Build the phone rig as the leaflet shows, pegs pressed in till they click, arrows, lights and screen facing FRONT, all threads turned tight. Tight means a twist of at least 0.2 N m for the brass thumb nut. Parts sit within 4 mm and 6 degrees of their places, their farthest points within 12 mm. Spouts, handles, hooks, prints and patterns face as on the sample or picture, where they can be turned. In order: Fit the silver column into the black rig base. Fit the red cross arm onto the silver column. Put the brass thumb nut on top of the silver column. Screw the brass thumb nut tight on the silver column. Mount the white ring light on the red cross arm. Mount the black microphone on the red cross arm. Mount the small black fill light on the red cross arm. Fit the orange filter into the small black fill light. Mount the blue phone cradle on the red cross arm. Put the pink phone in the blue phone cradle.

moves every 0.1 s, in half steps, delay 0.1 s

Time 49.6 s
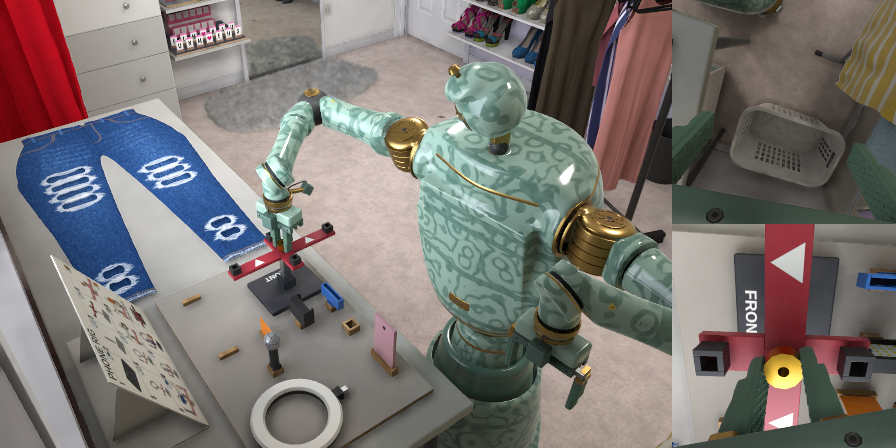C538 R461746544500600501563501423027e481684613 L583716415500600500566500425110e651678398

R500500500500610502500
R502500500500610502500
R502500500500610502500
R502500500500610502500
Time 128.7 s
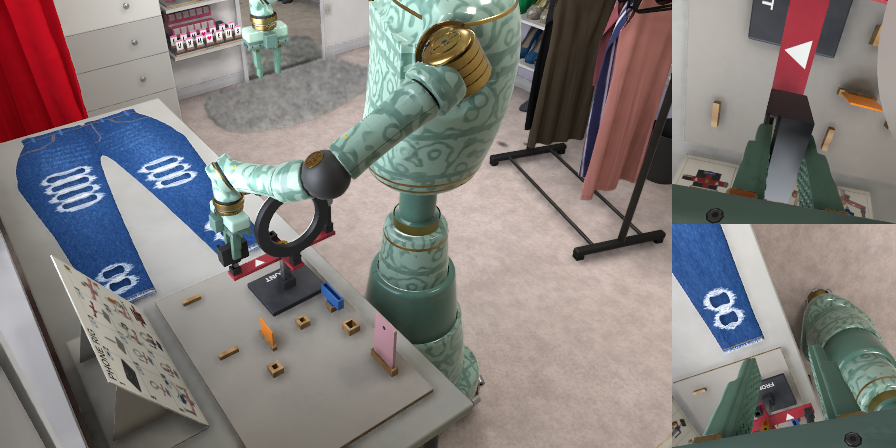C538 R450673639500600500589500546041e486612701 L434733524495600496557500418021e492654487

L503504500
L503494500
L501484499
L500476500
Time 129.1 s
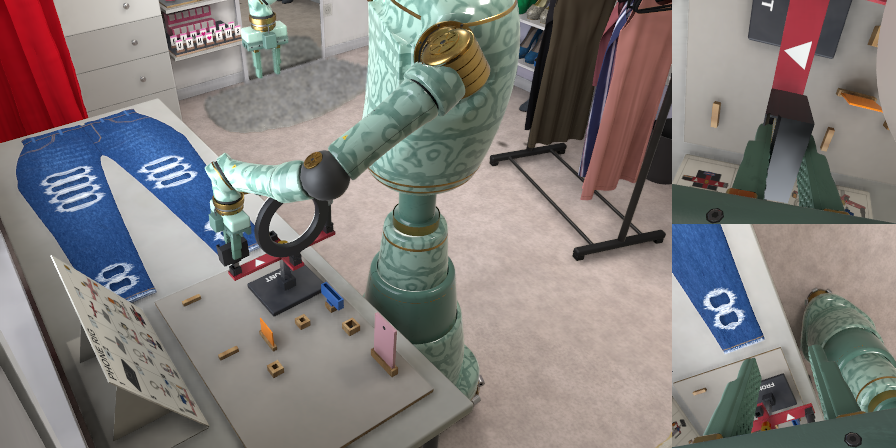C538 R450673639501600500589500546041e486612701 L434731524495600497557500418021e492654486

L501482501
hold
hold
hold
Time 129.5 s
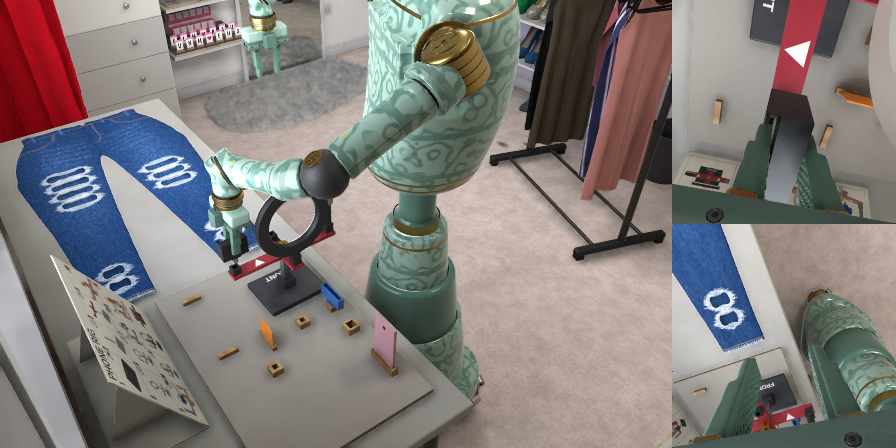C538 R450673639501600500589500546041e486612701 L434730524495600497557500418021e492653485

L499506496497500503500
L497514494496498504500
L499520496
L500520500
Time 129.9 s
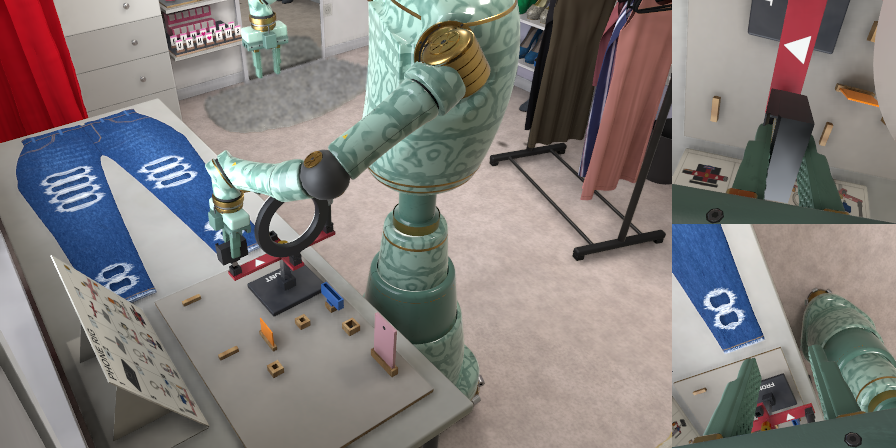C538 R450673639501600500589500546041e486612701 L433733523494600495558499419021e492654486

L500514500
hold
hold
hold
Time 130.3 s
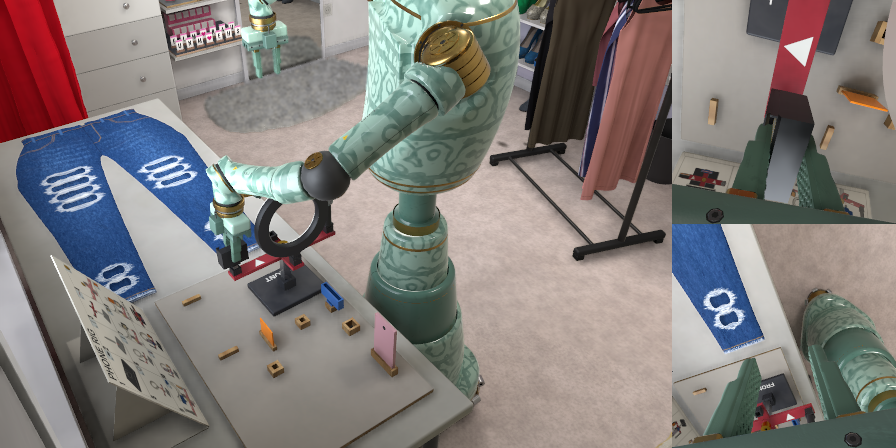C538 R450673639501600500589500546041e486612701 L433735523494600495558499419021e492655487

L500504500
L500512500e498500504
L500516500e498502507
L500516500e500504508
L500516500
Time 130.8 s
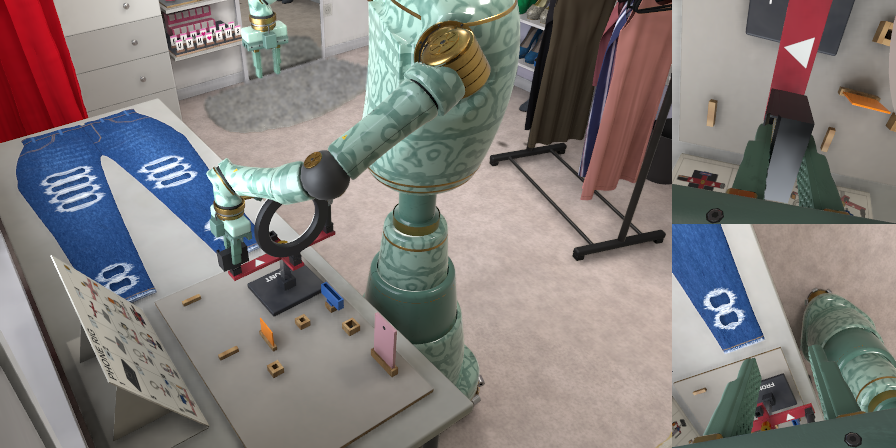C538 R450673639500600500589500546041e486612701 L433737523494600495558500419021e492655488

L501522499
L501522499499500501500
hold
hold
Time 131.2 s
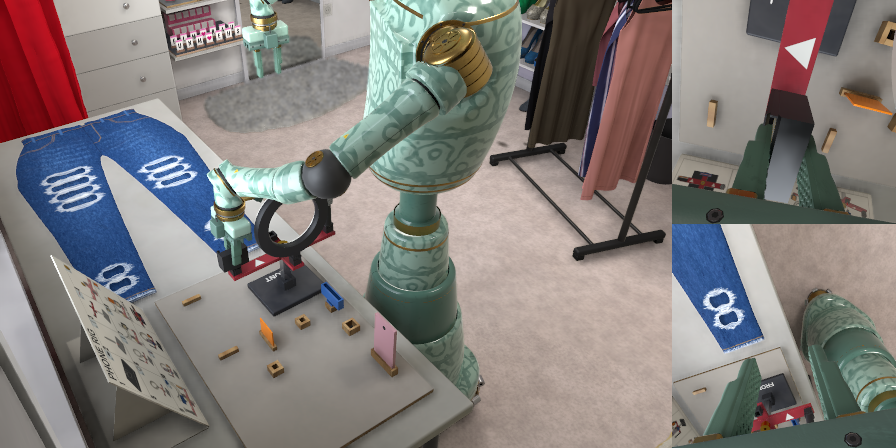C538 R450673639500600500589500546041e486612701 L433737523493600495558500419021e492655488

hold
L501530499
L501536499
L501536499
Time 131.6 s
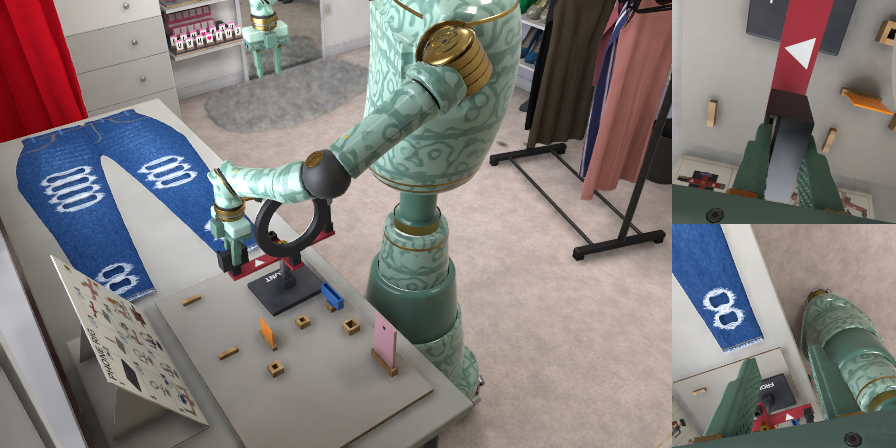C538 R451672639500600500589500546041e486612701 L433738523493600495558500419021e492656489

hold
hold
hold
L501516499
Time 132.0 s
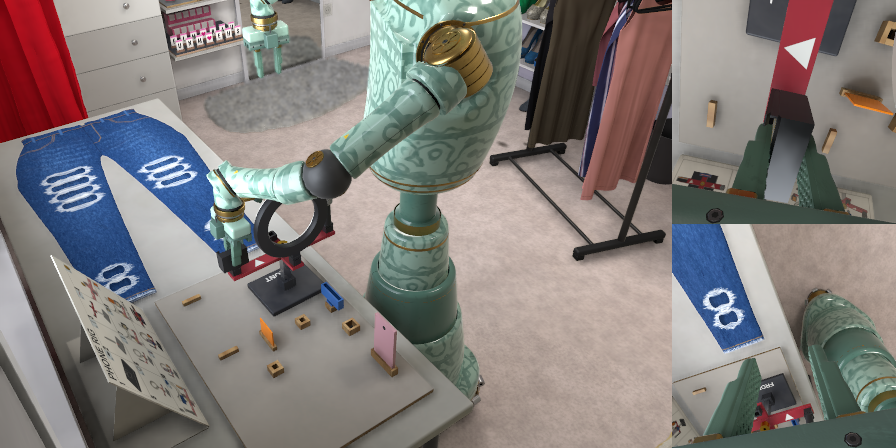C538 R451673639500600500589500546041e486612701 L433738523493600495558500419021e492656489

L503500500
L500496500
hold
hold
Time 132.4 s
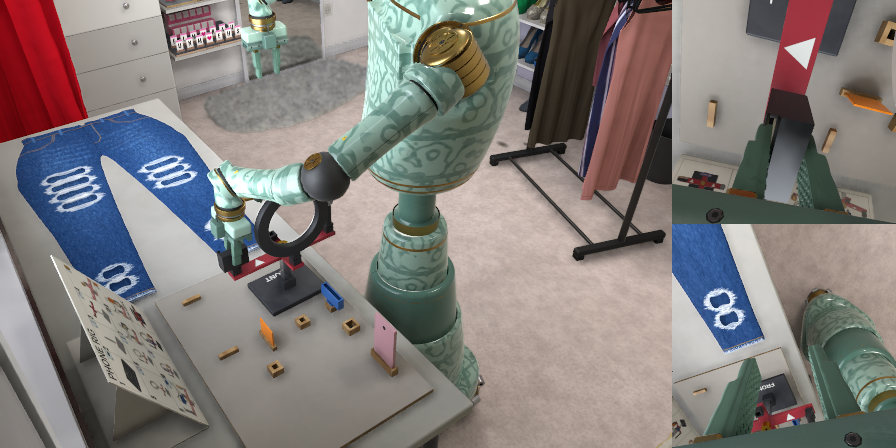C538 R450673639501600500589500546041e486612701 L433737523493600495558500419021e492656487

hold
L499498499
L499500499499500499516
hold
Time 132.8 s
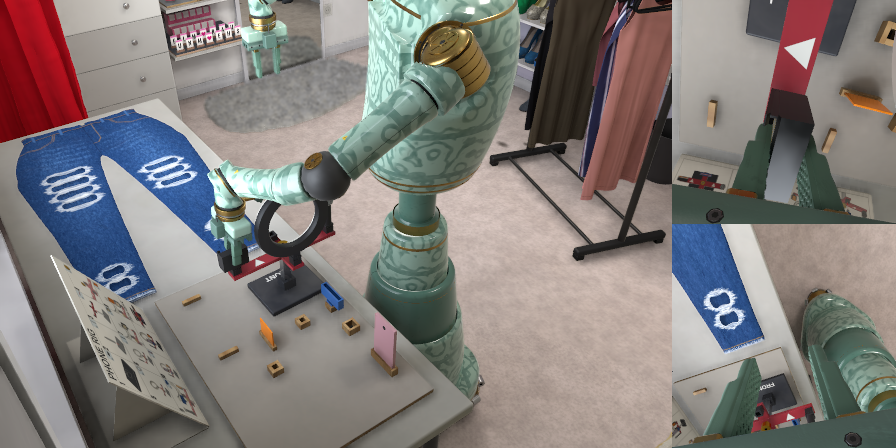C538 R450673639500600500589500546041e486612701 L433737523493600495558500419036e492656488

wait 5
L501500501
hold
hold
L503500500
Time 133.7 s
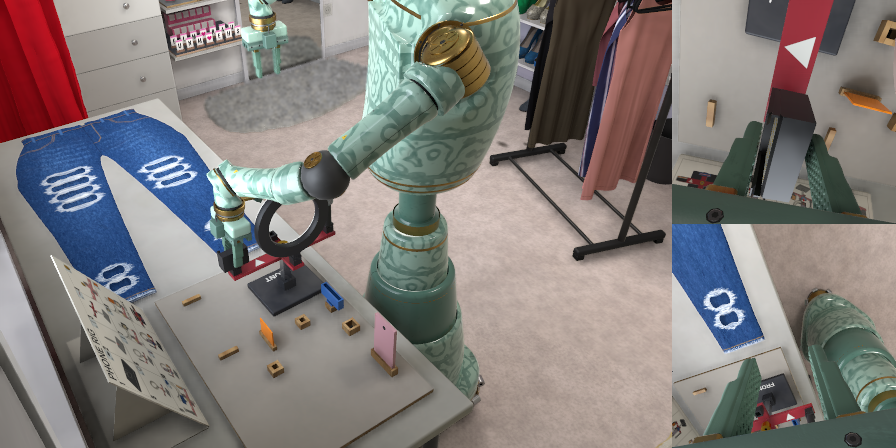C538 R450673639501600500589500546041e486612701 L433737523494600494558499419037e492656488

hold
hold
L500470500
L500438500
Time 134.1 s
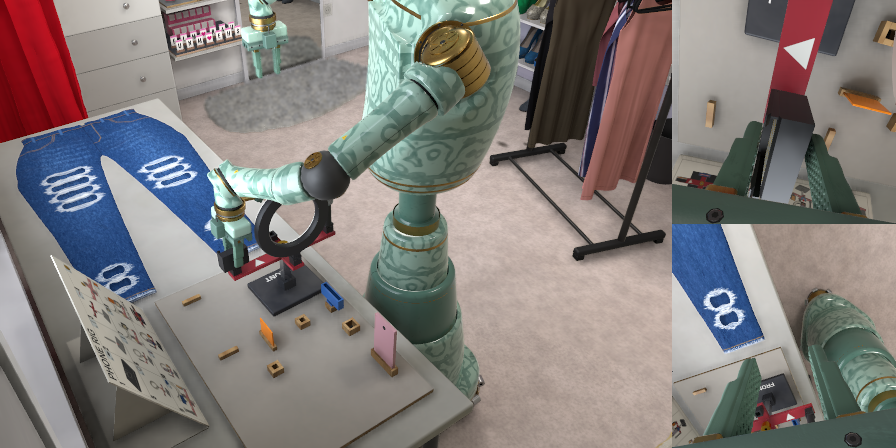C538 R450673639501600500589500546041e486612701 L433735523494600494558499419037e492655487

L499418496
L503420489501500499507
L511432462503500497500
L522450436504502493506
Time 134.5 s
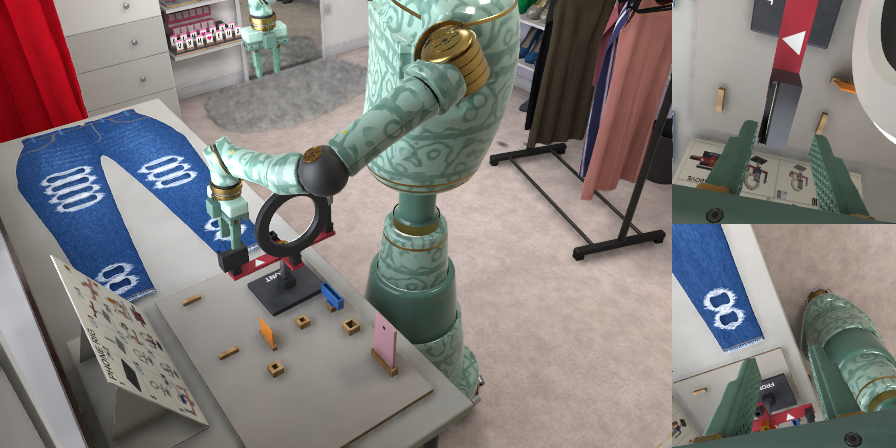C538 R450673639501600500589500546041e486612701 L434719520494600495558500418044e493647478

L538472418506502492500
L549498415506500492506
L556522420506500492500
L554544432506500492507
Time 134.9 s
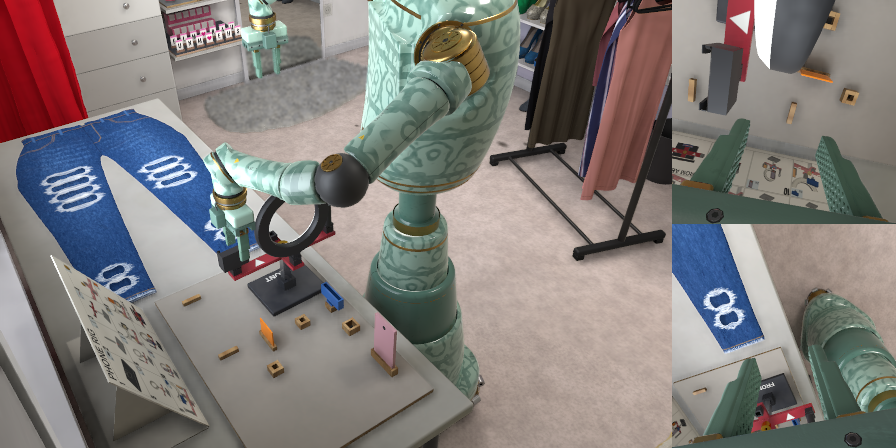C538 R450673638501600500589500546041e486612701 L444718503499600500557500418056e503645464

L539570457506500492500
L522588482506500492506
L514600498504500493500
L510600502504502493506
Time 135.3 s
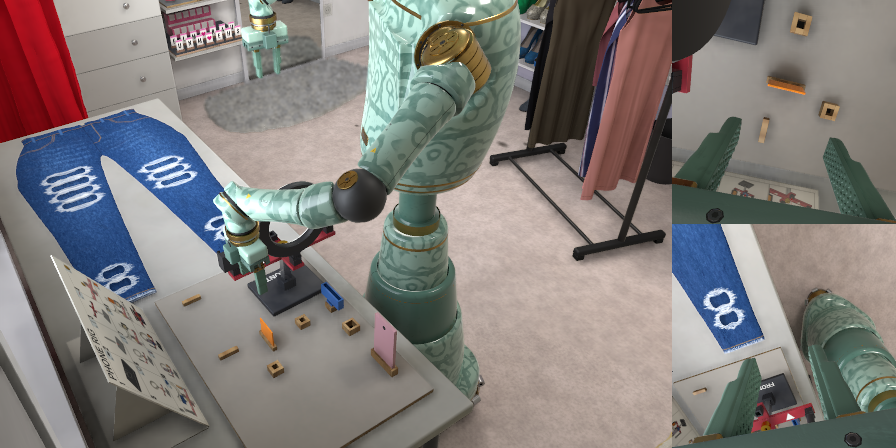C538 R450673639501600500589500546041e486612701 L450736497505600504557500418069e507653466

L510600502504502493500
L510596502503500494500
L508582503503500497500
L507562504501500499500
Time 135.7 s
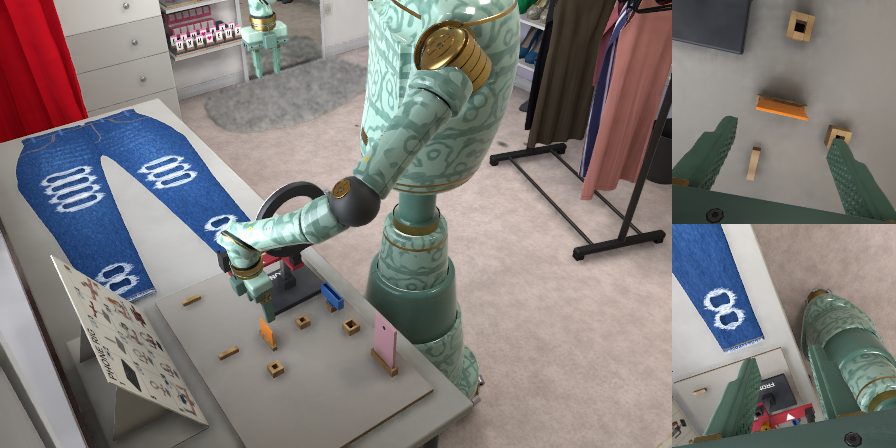C538 R450673639500600500589500546041e486612701 L452756497511599507556500417075e505663477

L503534503
hold
hold
hold
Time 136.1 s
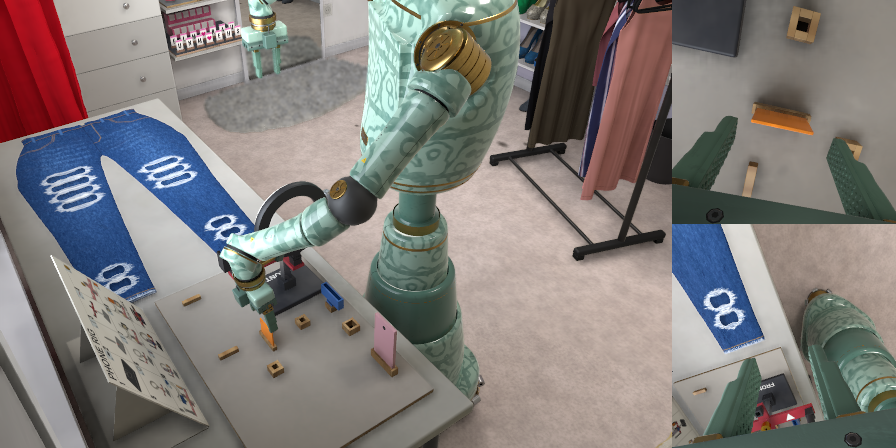C538 R450673639500600500589500546041e486612701 L452761498511599507556500417075e504665481

hold
hold
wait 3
L499514501
L499530501
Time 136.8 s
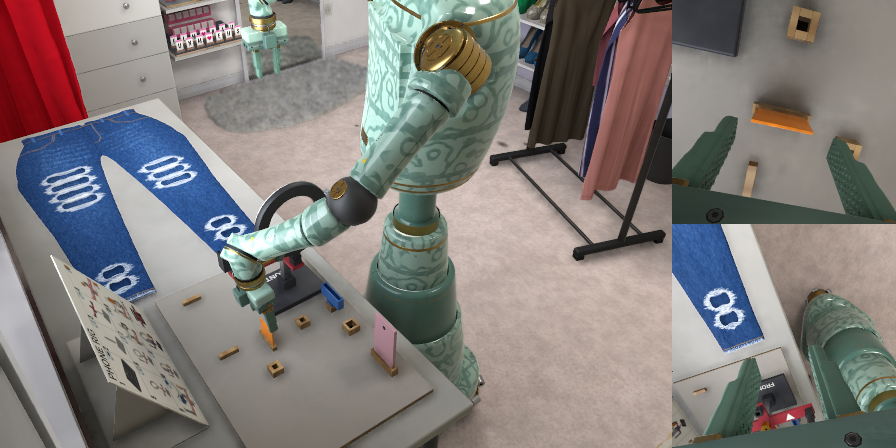C538 R450673639500600500589500546041e486612701 L452763498511599507556500417075e504665482

L500532503500502500500
L501526501
L501522501
L501522501
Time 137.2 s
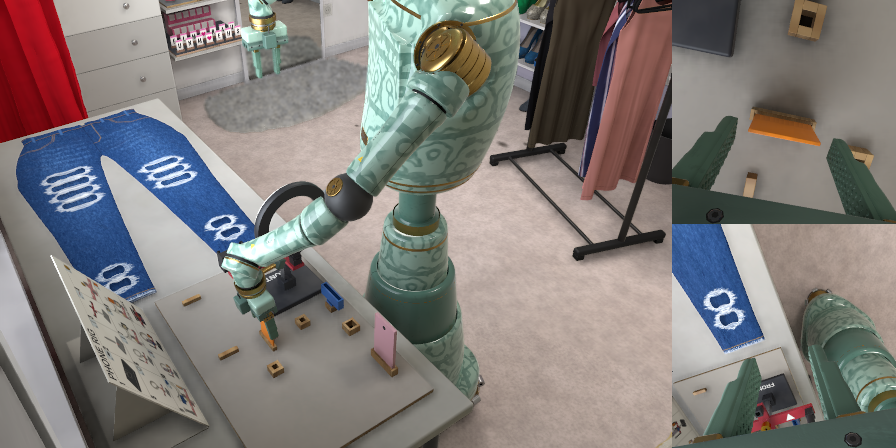C538 R450673639501600500589500546041e486612701 L452768498511599507556500417075e502668489

L503514500
hold
hold
L500498500500500500480
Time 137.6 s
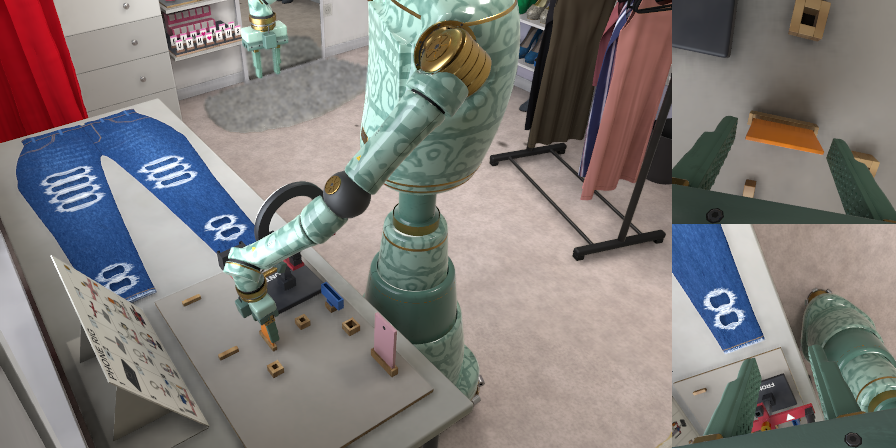C538 R450673639501600500589500546041e486612701 L452770498511599507556500417075e502669492

hold
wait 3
L501500499500500500497
hold
hold
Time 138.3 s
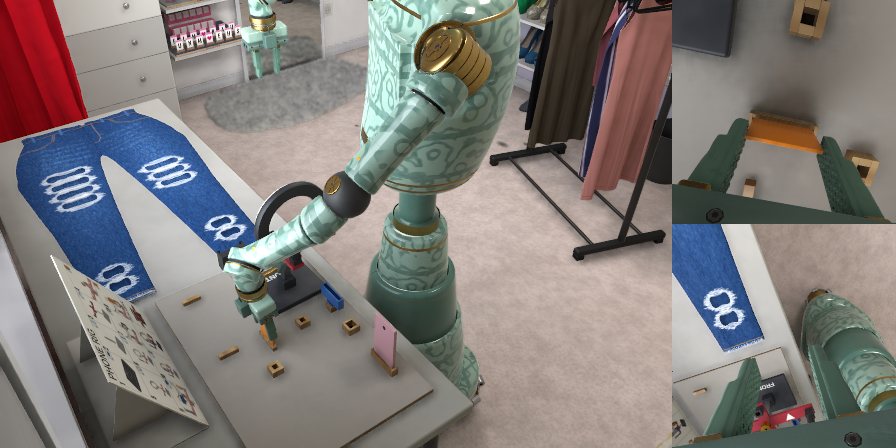C538 R450673639501600500589500546041e486612701 L452770498511599507556500417058e502669492

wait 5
L503500500
hold
hold
hold
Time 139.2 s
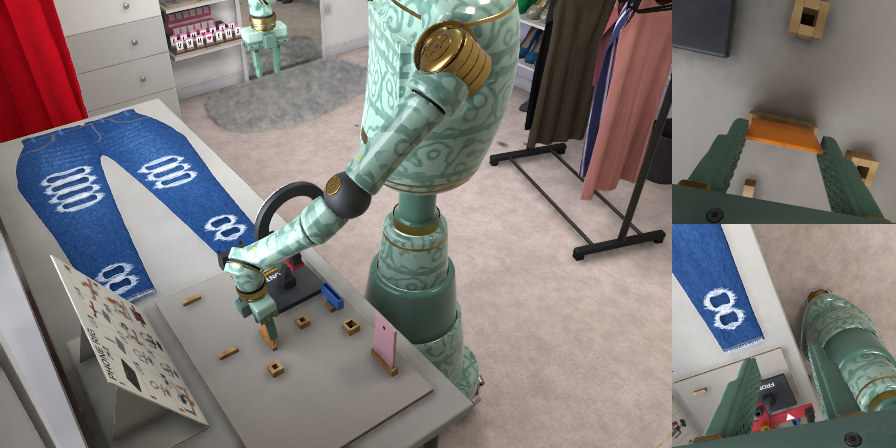C538 R450673639501600500589500546041e486612701 L452770498511599507556500417058e502669491

L500474500e505484462
L500444500e510472432
L497428500500506500506e509464434
L490426501501514499500
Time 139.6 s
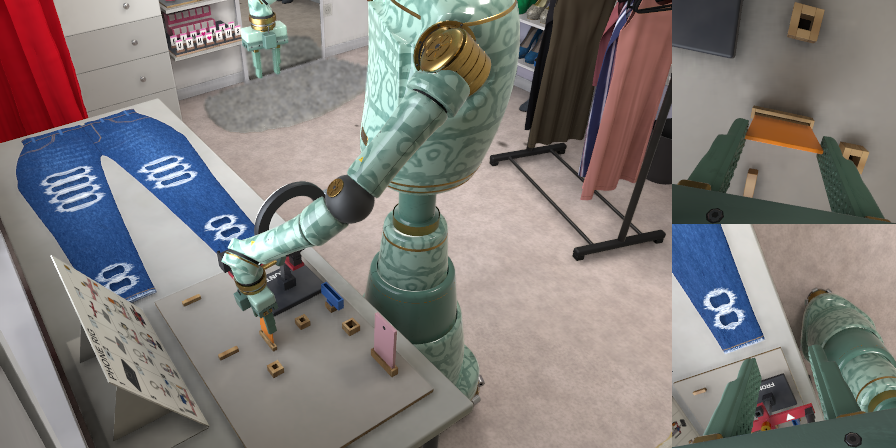C538 R450673638500600500589500546041e486612701 L452758498510599506553500415058e504664481

L479430504501524499500
L473436506500534500500
L470438506500538500500
L470440503500536500500
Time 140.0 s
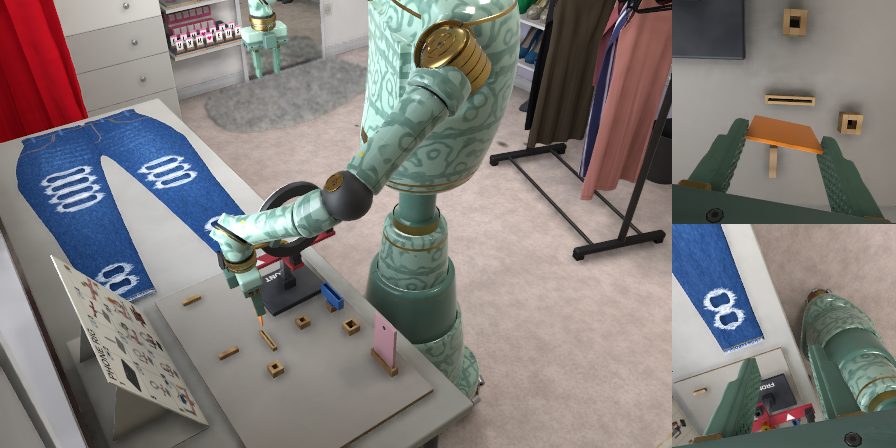C538 R450673639501600500589500546041e486612701 L447746499512599504534500406058e501658477

L472440505501536499500
L472440505501536499500
L470440506500536500500
L472442505500536500500
